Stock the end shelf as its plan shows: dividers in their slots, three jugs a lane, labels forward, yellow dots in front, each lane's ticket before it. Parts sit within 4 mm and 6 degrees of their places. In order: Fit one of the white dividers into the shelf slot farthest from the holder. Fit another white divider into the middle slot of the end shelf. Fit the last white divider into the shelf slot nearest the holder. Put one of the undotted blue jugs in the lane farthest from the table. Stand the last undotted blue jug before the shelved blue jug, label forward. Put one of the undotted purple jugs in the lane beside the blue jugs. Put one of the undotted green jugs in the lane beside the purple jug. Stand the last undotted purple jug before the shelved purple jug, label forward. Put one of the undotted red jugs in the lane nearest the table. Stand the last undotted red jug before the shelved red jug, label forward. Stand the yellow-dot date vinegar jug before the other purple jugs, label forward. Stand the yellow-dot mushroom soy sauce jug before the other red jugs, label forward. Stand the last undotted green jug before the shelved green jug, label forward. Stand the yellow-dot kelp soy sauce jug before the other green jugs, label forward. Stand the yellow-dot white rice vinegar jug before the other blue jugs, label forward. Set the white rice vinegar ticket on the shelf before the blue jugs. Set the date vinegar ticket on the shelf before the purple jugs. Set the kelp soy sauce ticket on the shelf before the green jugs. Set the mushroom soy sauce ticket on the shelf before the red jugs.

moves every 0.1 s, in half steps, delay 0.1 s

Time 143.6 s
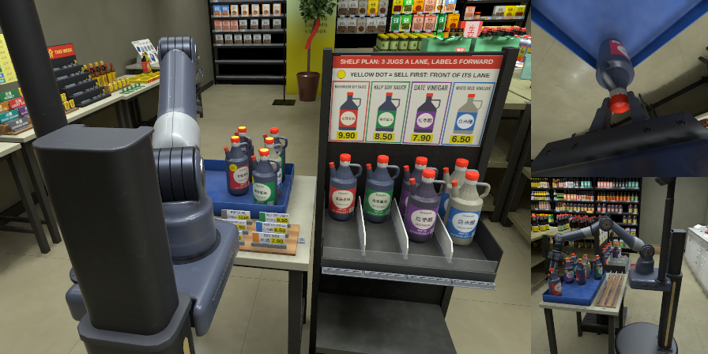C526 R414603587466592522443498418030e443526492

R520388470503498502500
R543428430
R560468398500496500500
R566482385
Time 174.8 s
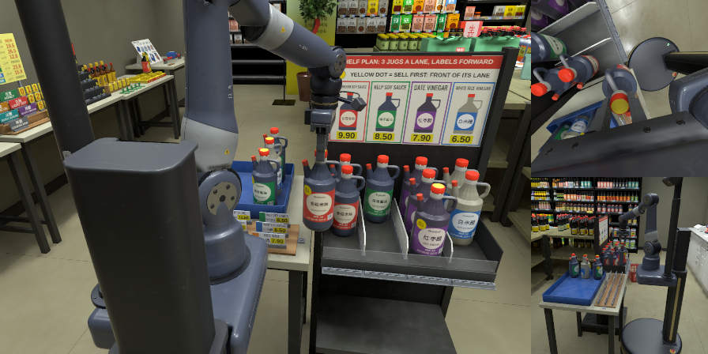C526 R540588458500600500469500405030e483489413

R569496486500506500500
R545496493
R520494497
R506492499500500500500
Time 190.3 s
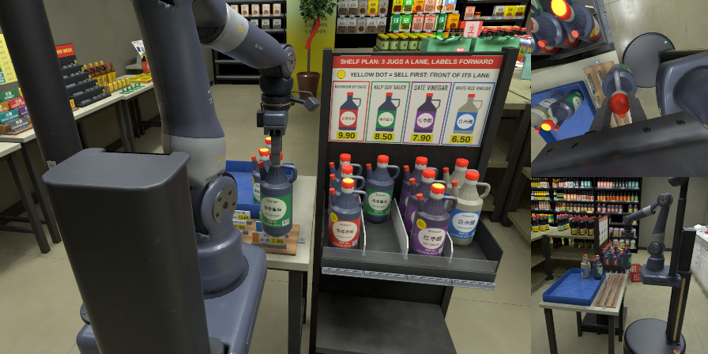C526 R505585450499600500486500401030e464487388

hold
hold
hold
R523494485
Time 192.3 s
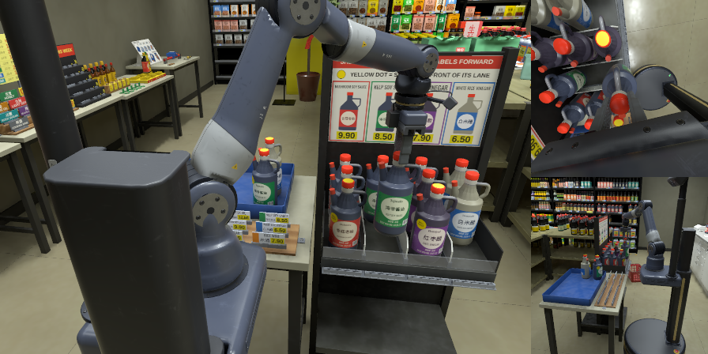C526 R582587456499600500497500400030e512503418

R514500589
R509496566501498498500
R506496546
R501494523
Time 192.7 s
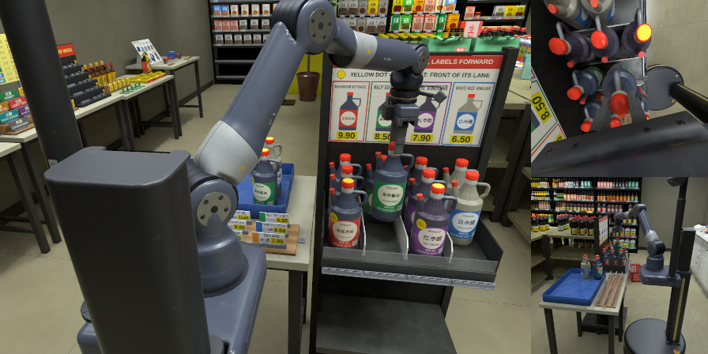C526 R585588472499600500499500400030e517509427

R498492506
hold
hold
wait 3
R494490498
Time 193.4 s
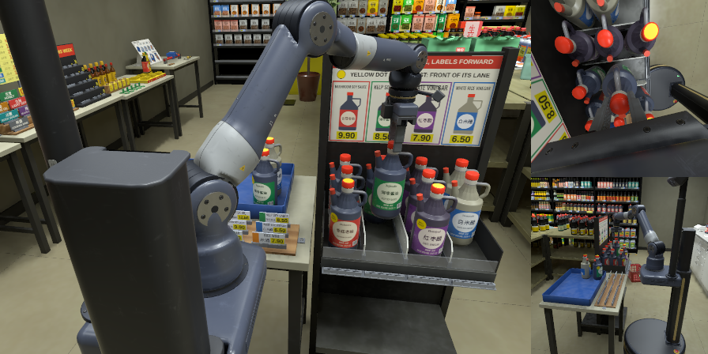C526 R585588473499600500499500400030e517509427

hold
hold
hold
R497512508
R498532516
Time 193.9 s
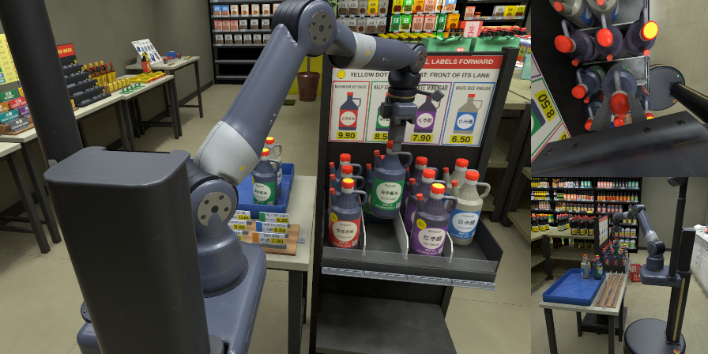C526 R585588473499600500499500400030e517510428

R495544516
R497544510
R496544505
R499542502
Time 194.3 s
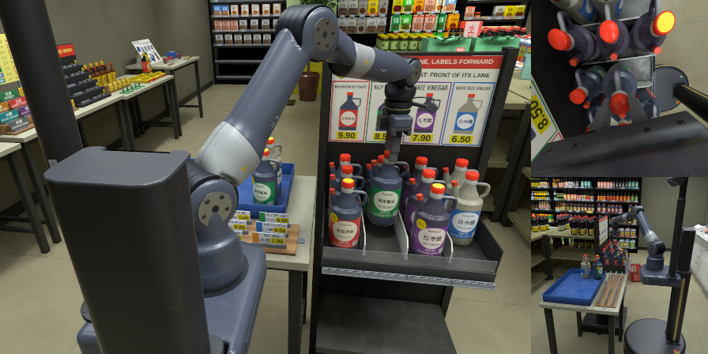C526 R585599476499600500499500400030e520513431

R497536500
R497528498
R497518498
R497512498
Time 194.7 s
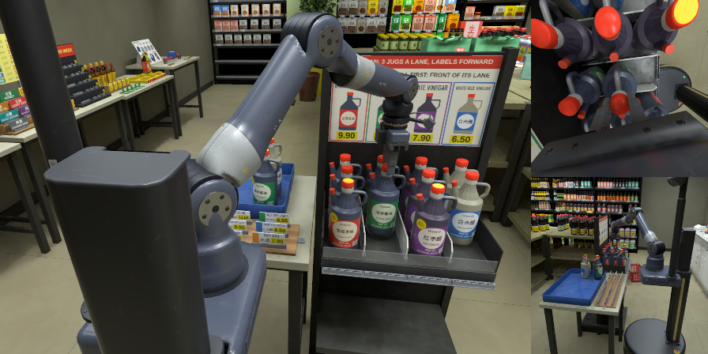C526 R585608477499600500499500400030e522516432

hold
hold
hold
R498496499502500501500
hold
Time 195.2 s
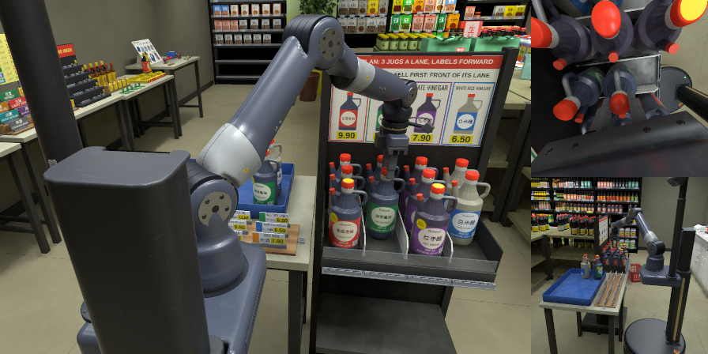C526 R585610477499600500499500400030e522516432

hold
hold
R498500499500500500522
hold
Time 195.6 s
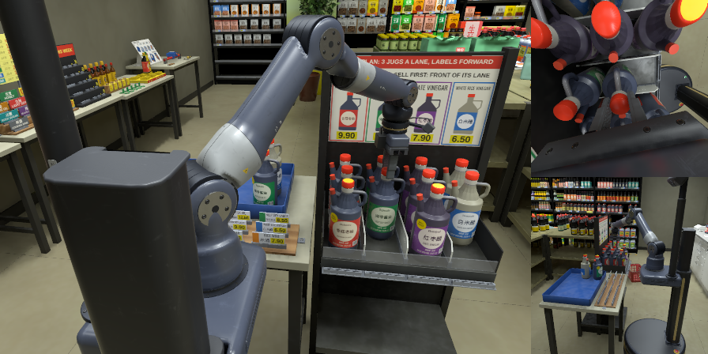C526 R585610477499600500499500400032e522516432

hold
hold
hold
hold
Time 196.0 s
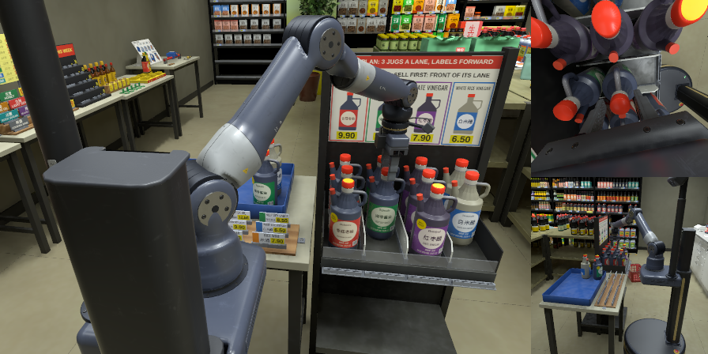C526 R585610477499600500499500400052e522516432

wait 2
R498482499
R498454499
R475440504
R437446516500498500500
R403462528500496500500
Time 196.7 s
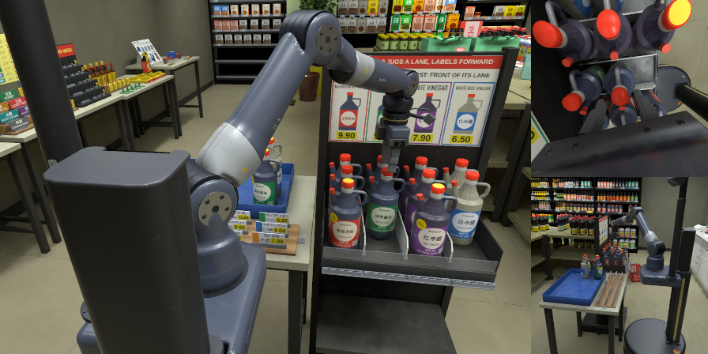C526 R581601478499600500499500400052e516511431

R384482534
R378496535500498500500
R380498539500496500500
R379498543
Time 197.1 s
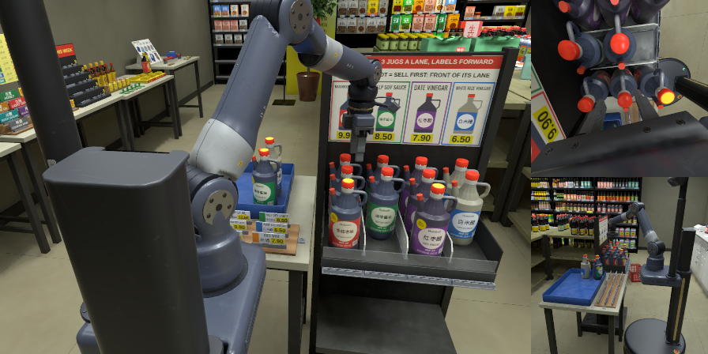C526 R556598485500600500501500400052e501502431

R381500547502496501500
R385502552502496501500
R387502556500496500500
R388502559499496502500
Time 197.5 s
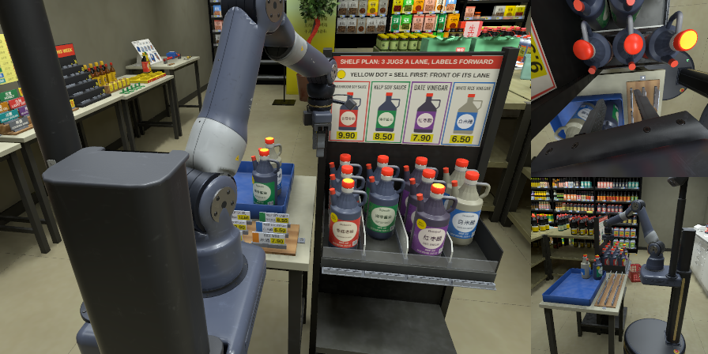C526 R530598497500600500504500400052e490499434

R392500560500496503500
R399502560502496501500
R411502554
R429500543
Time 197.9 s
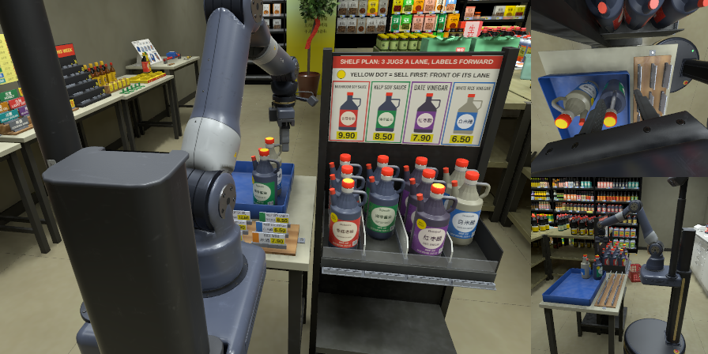C526 R507599510500600500507500400052e482501440

R448500531502498501500
R468500516
R488498506
hold
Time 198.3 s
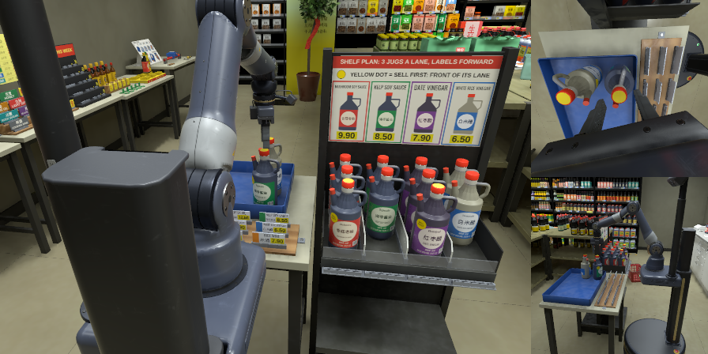C526 R497599516500600500508500400052e479502442

hold
hold
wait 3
R503500500
hold
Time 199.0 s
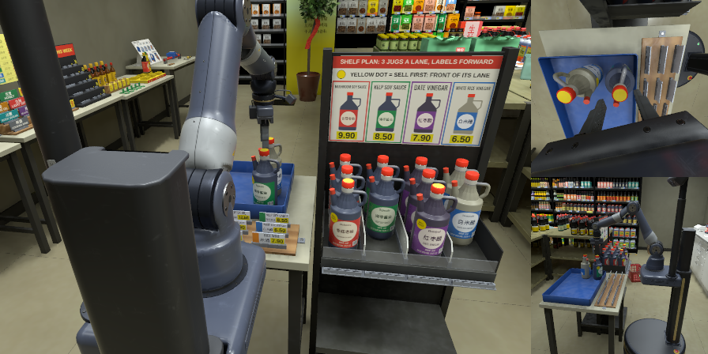C526 R497599516499600501508501400052e480502443

hold
hold
R500518497497500500500
R498540496
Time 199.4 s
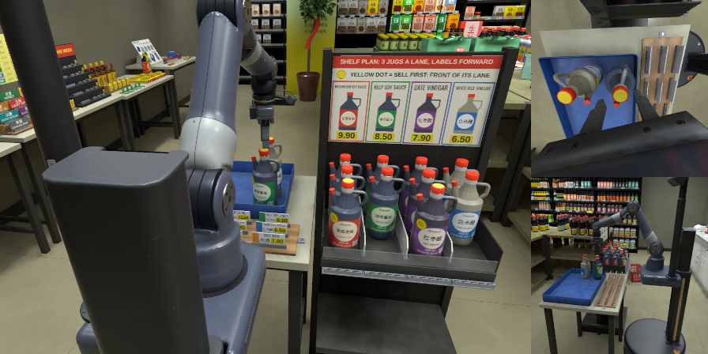C526 R498600516499600500508500400052e480503444

R500546497
R500540497
R501524498
hold
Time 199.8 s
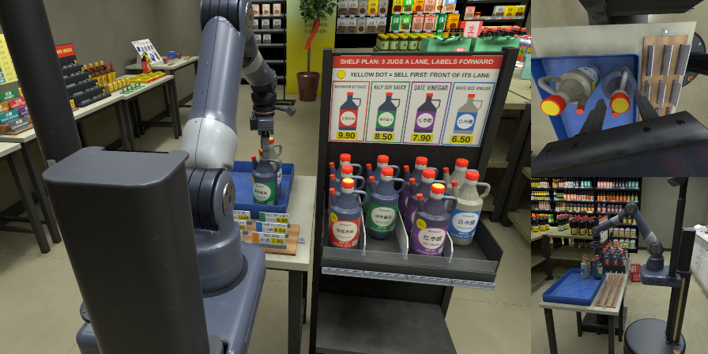C526 R498609516499600499508499400052e481505447

hold
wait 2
R500498497500500500460
R500498497500500500460
R501498498500500500460
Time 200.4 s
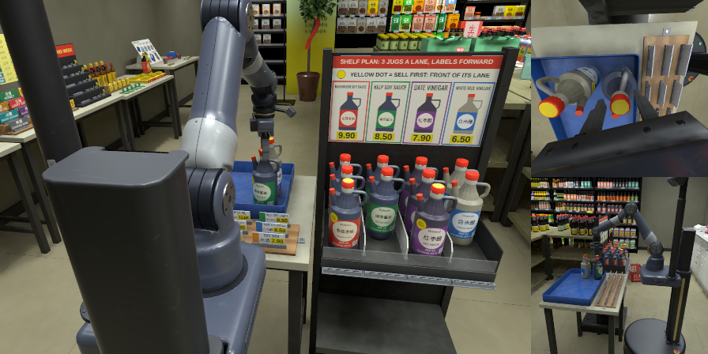C526 R498609516499600499508499400043e481505447

R501498498500500500461
hold
hold
R501482498
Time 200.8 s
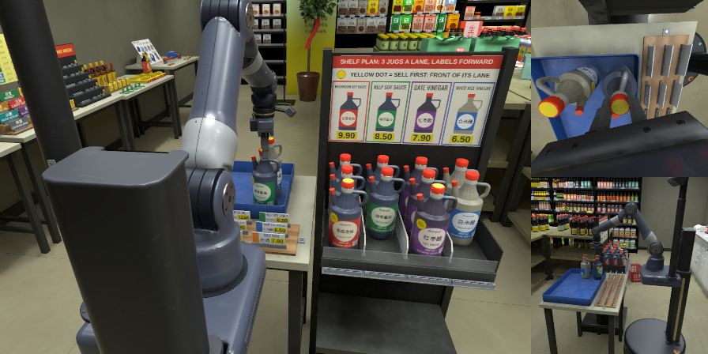C526 R498609516499600499508499400030e481505447

R501452498
R502412497
R501376491
R508388461503498500500
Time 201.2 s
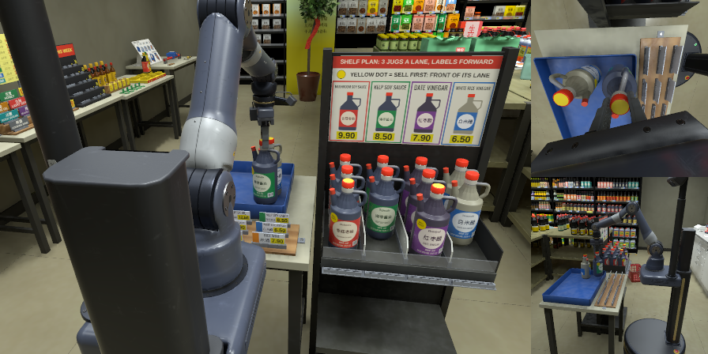C526 R498593515499600498508498400030e479501441

R520436415503496500500
R528474380500496500500
R528488370497494500500
R528492370498494499500
